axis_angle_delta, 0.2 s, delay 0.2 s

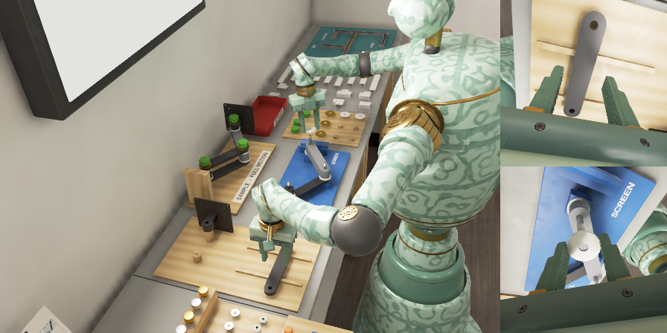R 427 -122 143, -14 11 -98, -79 -61 4, 37. L 343 411 76, 0 0 -100, 100 6 0, 48. Base. Camera -27 1202 1018, 38 -71 -59, -91 -41 -8

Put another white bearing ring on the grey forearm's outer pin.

right position: 0.4 -0.5 -2.2; rotation: -0.87 0.49 -0.04 0.3; gripper: 0.0
left position: 0.0 0.0 0.0
base: 0.0 0.0 0.0
